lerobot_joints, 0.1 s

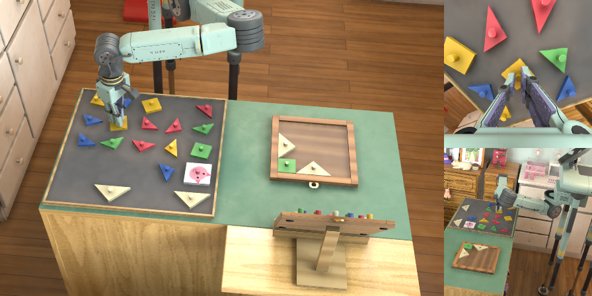R joints -38 109 87 122 73 83 -146, 594 -167 778, 0 0 -100, 89 -45 0, 10. Torso joints 523. Base. Camera 1782 208 2022, -66 -4 -75, -9 100 3
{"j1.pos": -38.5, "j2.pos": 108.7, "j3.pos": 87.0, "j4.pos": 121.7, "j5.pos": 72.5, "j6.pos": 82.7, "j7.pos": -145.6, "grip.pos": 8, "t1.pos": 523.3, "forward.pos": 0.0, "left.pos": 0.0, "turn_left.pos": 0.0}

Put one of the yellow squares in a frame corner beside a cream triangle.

{"j1.pos": -38.8, "j2.pos": 109.6, "j3.pos": 85.5, "j4.pos": 121.3, "j5.pos": 71.0, "j6.pos": 83.6, "j7.pos": -145.3, "grip.pos": 0, "t1.pos": 523.2, "forward.pos": -0.1, "left.pos": 0.2, "turn_left.pos": 0.0}
